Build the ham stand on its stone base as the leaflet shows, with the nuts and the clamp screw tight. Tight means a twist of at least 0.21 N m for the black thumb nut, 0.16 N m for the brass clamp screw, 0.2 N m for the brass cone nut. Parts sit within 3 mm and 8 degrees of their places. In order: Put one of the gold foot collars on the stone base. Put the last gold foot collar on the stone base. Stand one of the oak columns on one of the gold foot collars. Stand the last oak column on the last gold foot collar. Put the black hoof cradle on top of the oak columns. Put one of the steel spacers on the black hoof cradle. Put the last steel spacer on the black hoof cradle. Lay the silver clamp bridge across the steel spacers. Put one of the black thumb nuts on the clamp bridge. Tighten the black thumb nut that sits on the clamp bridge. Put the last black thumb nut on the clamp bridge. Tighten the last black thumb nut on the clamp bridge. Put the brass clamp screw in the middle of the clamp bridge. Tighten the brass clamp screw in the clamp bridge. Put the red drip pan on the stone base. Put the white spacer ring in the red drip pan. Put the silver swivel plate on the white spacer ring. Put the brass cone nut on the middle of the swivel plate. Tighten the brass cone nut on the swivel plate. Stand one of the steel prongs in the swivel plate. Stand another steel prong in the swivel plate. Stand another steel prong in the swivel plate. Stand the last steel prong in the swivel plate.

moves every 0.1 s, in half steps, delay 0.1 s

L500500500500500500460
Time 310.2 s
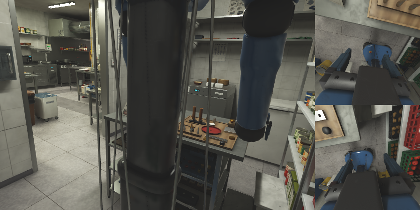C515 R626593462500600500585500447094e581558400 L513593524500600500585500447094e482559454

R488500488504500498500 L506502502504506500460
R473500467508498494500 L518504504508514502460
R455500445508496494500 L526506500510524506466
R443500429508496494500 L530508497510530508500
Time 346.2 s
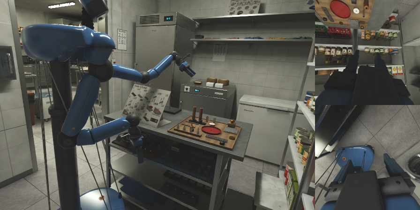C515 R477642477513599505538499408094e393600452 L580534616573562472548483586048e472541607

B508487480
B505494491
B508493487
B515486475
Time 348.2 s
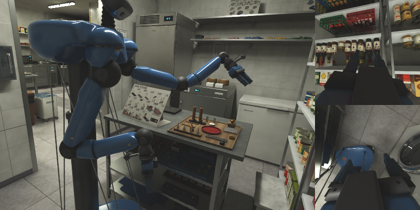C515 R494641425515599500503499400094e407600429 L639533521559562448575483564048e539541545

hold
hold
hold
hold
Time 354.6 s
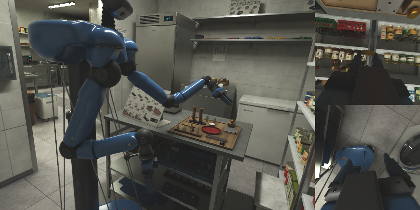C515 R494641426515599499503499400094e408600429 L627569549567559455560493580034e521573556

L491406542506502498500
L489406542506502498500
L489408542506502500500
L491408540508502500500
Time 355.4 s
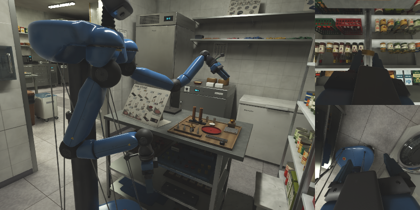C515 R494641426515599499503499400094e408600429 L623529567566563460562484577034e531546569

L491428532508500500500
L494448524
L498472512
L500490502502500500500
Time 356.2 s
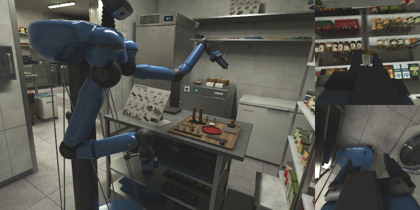C515 R494641426515599499503499400094e408600429 L622512575566566464562480576034e533531573

B498501502
B491506508
B482513517
B474519525
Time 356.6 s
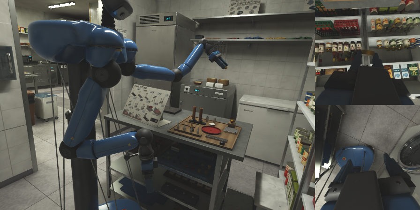C515 R494641427514599500505499400094e407600430 L620512577566566465561480577034e530531575

B468524532
B464526535
B463526535
B466524533
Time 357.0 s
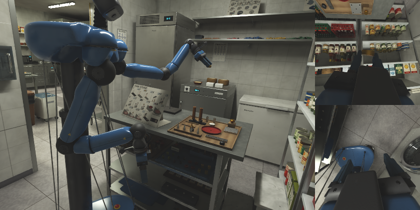C515 R485641444515599501514499401094e398600438 L596512606569566471554480582034e508531594

B471521529
B478516523
B486509514
B494504506
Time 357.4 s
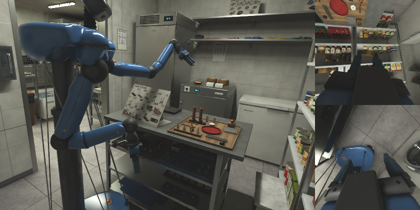C515 R475641459515599502522499403094e390600445 L571512630572565477546480586034e485531611

B496506506
B492514512
B485522520
B480528526
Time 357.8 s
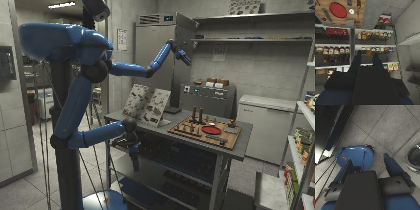C515 R474642462514599503525500403094e387600448 L566512635572566479544480588034e479531616

B477533531
B475535532
B475534532
B477531530
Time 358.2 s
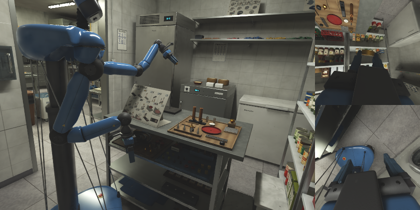C515 R463641483514599504534499406094e380600459 L539512664574565485536480591034e456531635

B481527526
B486521520
B491514514
B496506506
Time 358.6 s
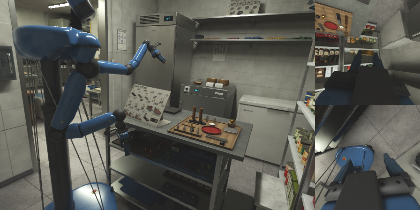C515 R454641498514599505541499409094e373600468 L516512684575565491528480594034e435531649

hold
hold
hold
hold
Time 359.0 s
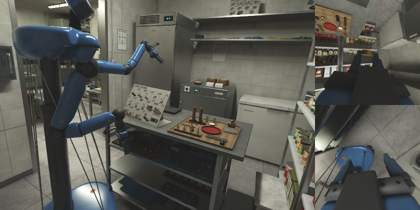C515 R454641499514599505542499409094e372600469 L513512686575566492527480594034e432531651

hold
hold
hold
hold
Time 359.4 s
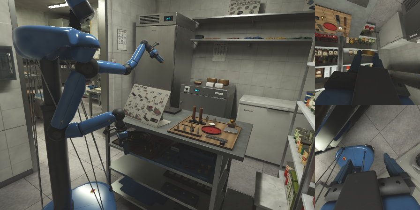C515 R453641500514599505542499409094e372600469 L513512687575566492527480594034e432531651

hold
hold
hold
hold
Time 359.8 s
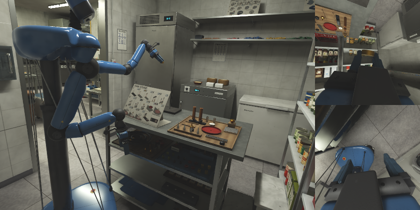C515 R454641499514599505542499409094e372600469 L513512686575566492527480594034e432531651

hold
hold
L498498500
hold
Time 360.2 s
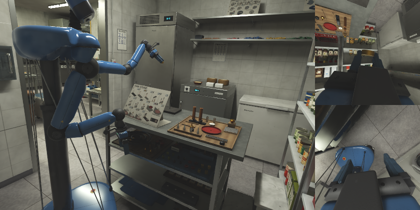C515 R454641500514599505542499409094e372600469 L513512687575566492527480594034e432531651

hold
hold
L486518514498494500500
L469540529494488498500
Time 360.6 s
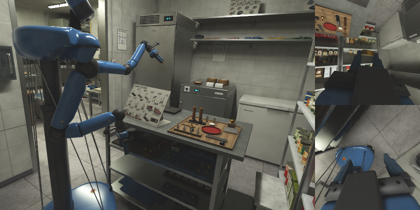C515 R454641500514599505542499409094e372600469 L513512687575566492527480594034e432531651

L457558543492486498500
L449568553492482498500
L445574557492480496500
L445574555492480496500
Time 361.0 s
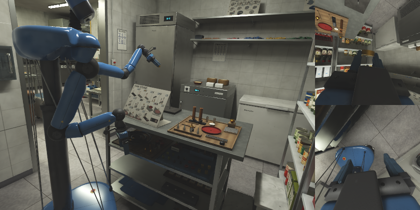C515 R454641500514599505542499409094e372600469 L504524696576564497516485597034e425543653

L447572553490480498500
L447572551492480498500
L447572553492480498500
L447572555492480496500
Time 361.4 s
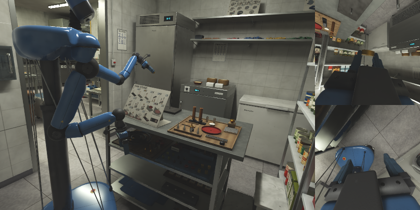C515 R454641500514599505542499409094e372600469 L492540708578563505501491600034e415556654

L447572553492480496500
L451568549492482498500
L459558541494484498500
L469550529496488498500
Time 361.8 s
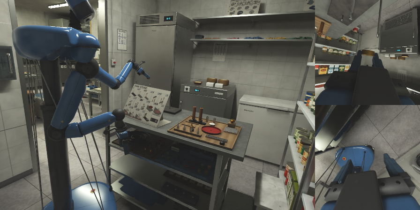C515 R454641500514599505542499409094e372600469 L481556720578561512486498599034e406566653

L482538516498492498500
L492526508
L498512502
hold
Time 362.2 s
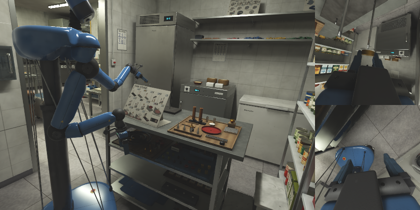C515 R454641500514599505542499409094e372600469 L477565724578560516480500598034e402570652

hold
hold
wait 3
L518500504504500500500
L538500507506500502500
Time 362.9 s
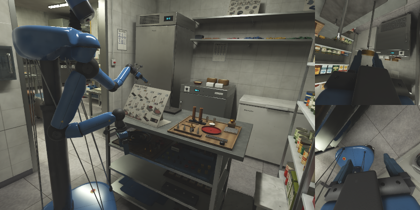C515 R454641500514599505542499409094e372600469 L477566724578560517480499598034e402570652

L546502509506500502500
L544502509506500500500
L528506505504500500500
L510506502
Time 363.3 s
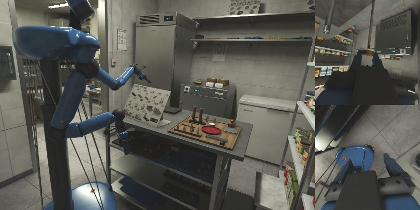C515 R454641500514599505542499409094e372600469 L487567726577560519480495598034e407567652

L500508500502498500500
L498508500
L500508500
L500508500
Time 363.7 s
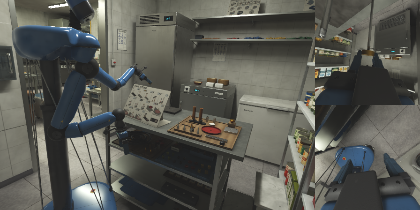C515 R454641500514599505542499409094e372600469 L487569727577560520479494598034e408567651

L500506500
hold
hold
hold
L500504496
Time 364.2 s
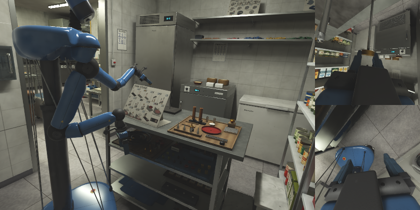C515 R454641500514599505542499409094e372600469 L487570727577561520479494598034e408568651

L500510494
L500512496
L500514496
L500508496
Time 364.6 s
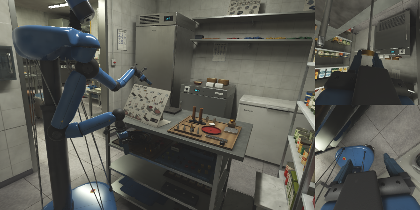C515 R454641500514599505542499409094e372600469 L487572726577560521479494598034e407569650

hold
L500498496
hold
L500500496498502500500
L500504498494502498500
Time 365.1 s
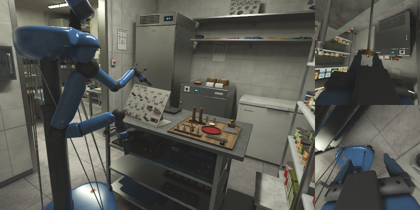C515 R454641500514599505542499409094e372600469 L487573726577560520479494598034e407570650

L500512500492500498500
L500526500492500500500
L498538500
L498556500
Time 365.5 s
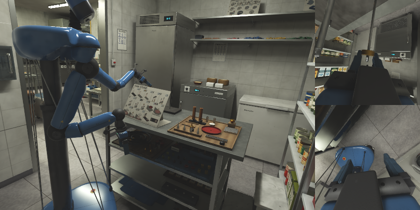C515 R454641500514599505542499409094e372600469 L487578727578561517480499598034e407569650

L500568500500500498500
L500572500
L498572500500500500500
L498572500
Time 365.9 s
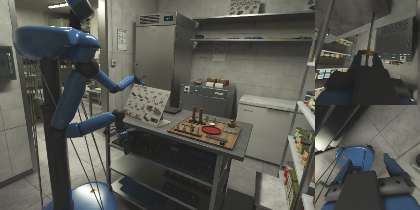C515 R454641500514599505542499409094e372600469 L487593727578560516480500598034e405573648

L500572500
L500572500
L498572500
L498566500
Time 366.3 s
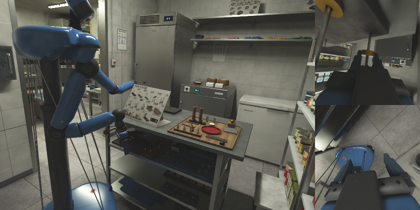C515 R454641500514599505542499409094e372600469 L487609727578560516480500598034e404575647

L498556500
L500540500
L500524500
hold
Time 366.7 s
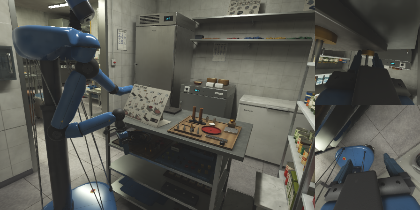C515 R454641500514599505542499409094e372600469 L487620727578560516480500598034e404575647

L498500500
hold
hold
L500500500500500500513
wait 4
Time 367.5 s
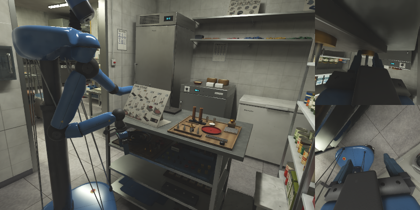C515 R454641500514599505542499409094e372600469 L487621727578560516480500598034e405574647

hold
hold
hold
L482486496
L464470491
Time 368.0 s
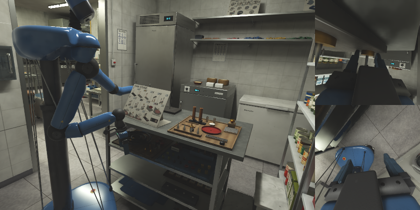C515 R454641500514599505542499409094e372600469 L487621727578560516480500598047e405574647

L450454489
L448438489
L466420493
L490406498502502502500
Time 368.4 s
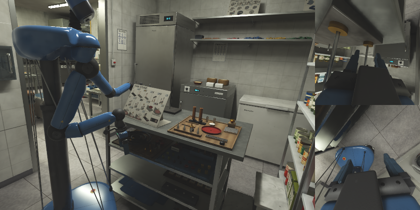C515 R454641500514599505542499409094e372600469 L476609725578560517479499598047e398582643

L504396500508508508500
L508394500514514514500
L508396500520516518500
L508398500524516520500
